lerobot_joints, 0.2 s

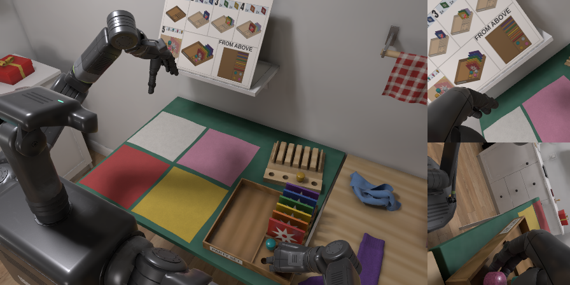R joints 46 89 -66 101 136 -62 -132, 341 -380 47, 36 21 -91, -40 92 5, 22, tips 13 26 124, 24 63 125, 6 62 125, -10 43 56, -22 42 51. L joints 101 23 -50 92 61 -115 52, 513 116 423, 0 0 -100, -100 0 0, 96, tips 15 12 123, 21 -106 124, 4 -106 125, -13 -107 122, -28 -104 102. Torso joints 260. Base. Camera -154 -475 956, 63 40 -67, 51 -86 -3
{"right_j1.pos": 46.1, "right_j2.pos": 89.4, "right_j3.pos": -66.2, "right_j4.pos": 100.9, "right_j5.pos": 135.7, "right_j6.pos": -62.5, "right_j7.pos": -132.0, "right_grip.pos": 23, "right_thumb_x.pos": 12.6, "right_thumb_y.pos": 25.8, "right_thumb_z.pos": 123.9, "right_index_x.pos": 23.7, "right_index_y.pos": 63.3, "right_index_z.pos": 124.9, "right_middle_x.pos": 6.1, "right_middle_y.pos": 62.0, "right_middle_z.pos": 125.3, "right_ring_x.pos": -10.0, "right_ring_y.pos": 43.0, "right_ring_z.pos": 55.9, "right_little_x.pos": -21.9, "right_little_y.pos": 41.7, "right_little_z.pos": 50.9, "left_j1.pos": 101.4, "left_j2.pos": 23.4, "left_j3.pos": -49.8, "left_j4.pos": 91.5, "left_j5.pos": 60.8, "left_j6.pos": -115.2, "left_j7.pos": 51.6, "left_grip.pos": 100, "left_thumb_x.pos": 15.1, "left_thumb_y.pos": 12.0, "left_thumb_z.pos": 123.1, "left_index_x.pos": 21.1, "left_index_y.pos": -105.7, "left_index_z.pos": 124.2, "left_middle_x.pos": 4.0, "left_middle_y.pos": -106.2, "left_middle_z.pos": 125.3, "left_ring_x.pos": -12.5, "left_ring_y.pos": -106.9, "left_ring_z.pos": 121.5, "left_little_x.pos": -28.1, "left_little_y.pos": -104.4, "left_little_z.pos": 102.2, "t1.pos": 260.4, "forward.pos": 0.0, "left.pos": 0.0, "turn_left.pos": 0.0}

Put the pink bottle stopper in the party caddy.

{"right_j1.pos": 46.2, "right_j2.pos": 89.5, "right_j3.pos": -66.1, "right_j4.pos": 101.0, "right_j5.pos": 135.6, "right_j6.pos": -62.7, "right_j7.pos": -131.7, "right_grip.pos": 7, "right_thumb_x.pos": 19.7, "right_thumb_y.pos": 44.9, "right_thumb_z.pos": 118.8, "right_index_x.pos": 22.1, "right_index_y.pos": 53.0, "right_index_z.pos": 121.8, "right_middle_x.pos": 5.9, "right_middle_y.pos": 55.0, "right_middle_z.pos": 122.6, "right_ring_x.pos": -10.1, "right_ring_y.pos": 43.2, "right_ring_z.pos": 55.8, "right_little_x.pos": -21.6, "right_little_y.pos": 41.7, "right_little_z.pos": 50.9, "left_j1.pos": 101.4, "left_j2.pos": 23.4, "left_j3.pos": -49.8, "left_j4.pos": 91.5, "left_j5.pos": 60.8, "left_j6.pos": -115.3, "left_j7.pos": 51.6, "left_grip.pos": 100, "left_thumb_x.pos": 15.1, "left_thumb_y.pos": 12.0, "left_thumb_z.pos": 123.1, "left_index_x.pos": 21.1, "left_index_y.pos": -105.7, "left_index_z.pos": 124.2, "left_middle_x.pos": 4.0, "left_middle_y.pos": -106.2, "left_middle_z.pos": 125.3, "left_ring_x.pos": -12.5, "left_ring_y.pos": -106.9, "left_ring_z.pos": 121.5, "left_little_x.pos": -28.1, "left_little_y.pos": -104.4, "left_little_z.pos": 102.2, "t1.pos": 260.3, "forward.pos": 0.1, "left.pos": 0.0, "turn_left.pos": 0.0}
